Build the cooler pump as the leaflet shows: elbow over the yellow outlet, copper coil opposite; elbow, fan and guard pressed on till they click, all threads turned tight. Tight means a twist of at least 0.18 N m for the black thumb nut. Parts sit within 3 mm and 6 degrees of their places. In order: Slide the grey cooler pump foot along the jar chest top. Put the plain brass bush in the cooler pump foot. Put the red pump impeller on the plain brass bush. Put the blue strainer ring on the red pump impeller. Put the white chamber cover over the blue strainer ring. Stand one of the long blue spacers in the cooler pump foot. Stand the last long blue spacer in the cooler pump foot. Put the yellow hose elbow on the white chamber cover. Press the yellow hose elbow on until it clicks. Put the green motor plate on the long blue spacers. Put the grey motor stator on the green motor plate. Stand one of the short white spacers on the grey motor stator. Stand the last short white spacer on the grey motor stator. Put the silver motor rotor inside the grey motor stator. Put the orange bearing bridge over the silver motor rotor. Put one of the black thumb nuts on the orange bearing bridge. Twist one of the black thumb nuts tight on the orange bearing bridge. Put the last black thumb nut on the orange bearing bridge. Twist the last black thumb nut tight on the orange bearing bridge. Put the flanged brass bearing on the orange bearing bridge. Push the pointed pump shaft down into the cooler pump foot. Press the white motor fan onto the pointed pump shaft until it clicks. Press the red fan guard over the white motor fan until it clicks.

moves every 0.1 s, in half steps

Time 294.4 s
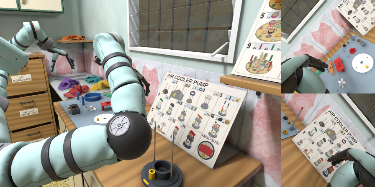C518 R495553403500600500579500561081t513490603i518589604m503590605e493546325 L406541474500600500421500439081t513510603i518411604m503410605e326533483

R498496499 L498496499
R497490498e497490498 L498490496
R496478495501500498500e487466487 L495478494501500498500e501484498
R495462494e480444479 L493464493e498470499
R493450493e476432481 L492452494e496454495
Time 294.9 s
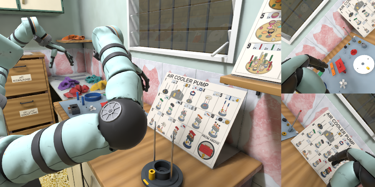C518 R495547403501600500579499561081t513490603i518589604m503590605e490538323 L405535473501600500421501439081t513510603i518411604m503410605e326529483

R495440494e476430486 L493442495e498446492
R497446498e480440494 L498444496e502452494
R500454500e485450497 L503454499e502456494
R502462501e488458497 L503464502e496460495
R500464500e489458495 L501464498e496460495
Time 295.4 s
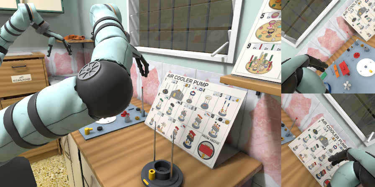C518 R495534402500600500579500561081t513490603i518589604m503590605e485521320 L405522473500600500421500439081t513510603i518411604m503410605e325516481

R498462499e487456494 L498460496e496458495
R499458497e488454497 L497458498e496458495
R499460497e489456498 L498458499e499458494
R500464500e489458498 L501462498e501460496
R502466501e490460500 L502466501e501462496
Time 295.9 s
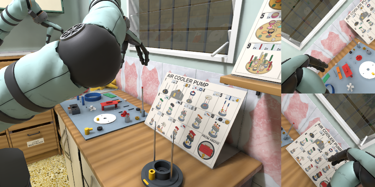C518 R495524402500600500579500561081t513490603i518589604m503590605e481508318 L405512473500600500421500439081t513510603i518411604m503410605e324504479

R502468501e491462499 L503468502e499464497
R501478498500500500500e492466497 L503476499500500500500e498468499
R501492498e497482498 L501490498
hold
L500498500
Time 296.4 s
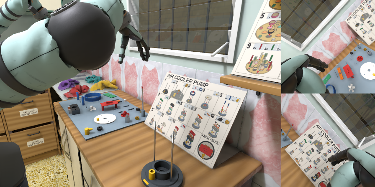C518 R495521403500600500579500561081t513490603i518589604m503590605e479501317 L406509474500600500421500439081t513510603i518411604m503410605e323498478

L500494500500500500500
R498494499500500500500
hold
B505506495
B513516486
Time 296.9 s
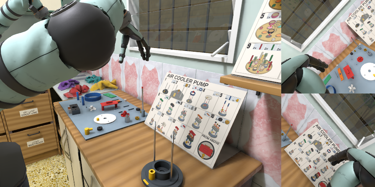C518 R496520402500600501580500560081t513490603i518589604m503590605e479501318 L407508474500600501420501440081t513510603i518411604m503410605e324498480

B522527477
B529536471
B534541466
B536542465
B533539467
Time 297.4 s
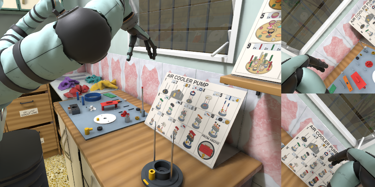C518 R503521416500600499586500550081t513490603i518589604m503590605e476501331 L423509498500600499414500449081t513510603i518411604m503410605e340498508

B526532473
B518522481
B509511491
hold
hold
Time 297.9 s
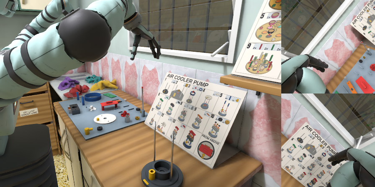C518 R505520417500600500589500546081t513490603i518589604m503590605e474501336 L430508503500600500411500454081t513510603i518411604m503410605e349497522

hold
hold
hold
hold
hold
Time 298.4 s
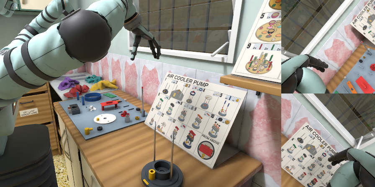C518 R505521418500600500589500546081t513490603i518589604m503590605e474501337 L430509504500600500411500453081t513510603i518411604m503410605e349498522

hold
hold
E501501
E514511
E540532
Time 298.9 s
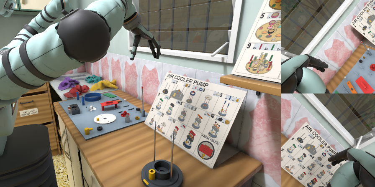C518 R505521418500600500589500546081t513490603i518589604m503590605e474501337 L430508503500600500411500453081t513510603i518411604m503410605e349498522

E566553
E579563
E568554
hold
hold
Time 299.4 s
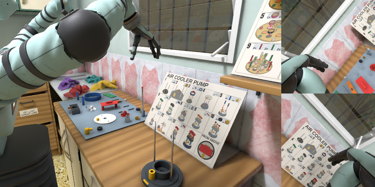C518 R505520418500600500589500546081t513490603i518589604m503590605e474501337 L430508503500600500411500453081t513510603i518411604m503410605e349498522

hold
R499498499
hold
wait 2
R502512482500494500500
R507528462500488500500
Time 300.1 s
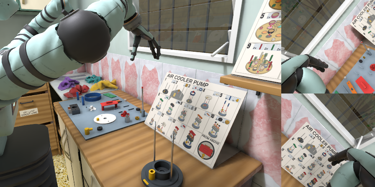C518 R506522417500600500588500548081t513490603i518589604m503590605e474502335 L430508504500600500411500453081t513510603i518411604m503410605e349498522

R512544446500482500500
R518554435500478500500
R518558429501476501500
R516558431501476501500
R516558431500478500500
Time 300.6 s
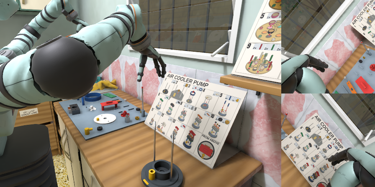C518 R510537400500600501576499565081t513490603i518589604m503590605e471513316 L430508503500600500411500453081t513510603i518411604m503410605e349498522

R518558432499478501500
R516558434499476501500
R516558434500476500500
R518556432500476500500
R516556434500478500500
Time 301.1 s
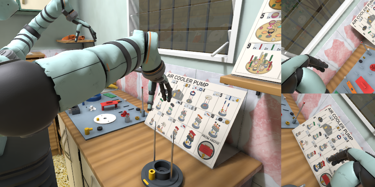C518 R515552383500600500562500579081t513490603i518589604m503590605e462519301 L430508503500600500411500453081t513510603i518411604m503410605e349498522

R512546449500482500500
R507534468499488499500
R502518484
R499504496
hold
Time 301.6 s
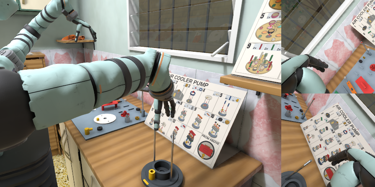C518 R518563373500600500552500585081t513490603i518589604m503590605e458520298 L430508503500600500411500453081t513510603i518411604m503410605e349498522

hold
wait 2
R496494501
hold
hold
R496496499
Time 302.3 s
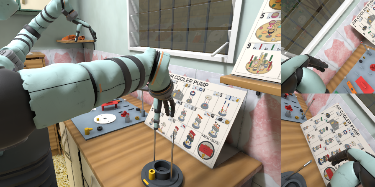C518 R518562373500600500552500585081t513490603i518589604m503590605e458520298 L430508503500600500411500453081t513510603i518411604m503410605e349498522

hold
hold
R499516501
R500538503
R500556503
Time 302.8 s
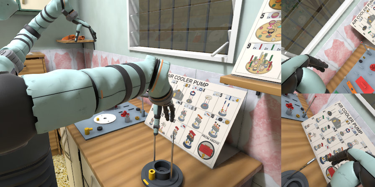C518 R518568374500600500552500585081t513490603i518589604m503590605e459521298 L430508503500600500411500453081t513510603i518411604m503410605e349498522

R499568501
R499578499
R499584499
R497584500500500500500
R497584500e514530511
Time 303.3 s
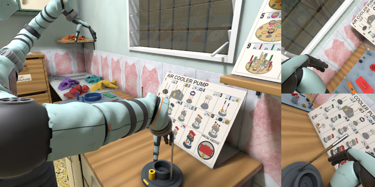C518 R518592374500600500552500585081t513490603i518589604m503590605e461529298 L430508503500600500411500453081t513510603i518411604m503410605e349498522

R497572500e510530507
R496558499e507532504
R497550500e508526509
R500536500e506520506
R496522499e503514503
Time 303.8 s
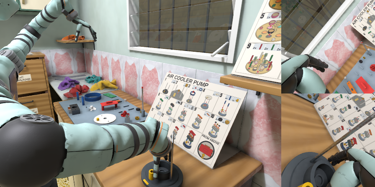C518 R518607374500600500552500585081t513490603i518589604m503590605e463536300 L430509503500600500411500453081t513510603i518411604m503410605e349497522

hold
hold
Rt500502501i500498501m500497500
Rt500505501i500495501m500495500
Rm500495500
Rt500506500i500495500m500495500
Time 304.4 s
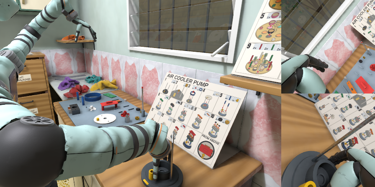C518 R518607373500600500552500585079t513494604i518584605m503585605e463536300 L430508503500600500411500453081t513510603i518411604m503410605e349498522

Rt500506500i500495500m500495500
Rt500506500i500495500m500495500
Rt500506500i500495500m500495500
Rt500506500i500495500m500495500
Rt500506500i500495500m500495500
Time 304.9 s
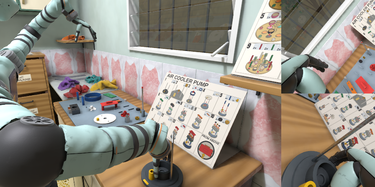C518 R518607373500600500552500585063t513502604i518577605m504578605e463536300 L430508503500600500411500453081t513510603i518411604m503410605e349498522

Rt500501500i500501500m500495500
Rt500509501i500495501m500498500
Rt501525498i500485500m500493499
Rt502539493i499475498m500488499
Rt502542490i499473496m500486498
Ri499472496m500485498
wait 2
Rt502541490
hold
R497496503
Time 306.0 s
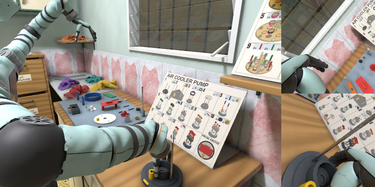C518 R517607373500600500552500585059t513504605i519575606m503576605e463536300 L430508503500600500411500453081t513510603i518411604m503410605e349498522

R489496514
R476496529500502500500
R464496546501504501500
R456496558503506500500t509542490i499476497m503486498
R448496562501506499500t510543490i499477496
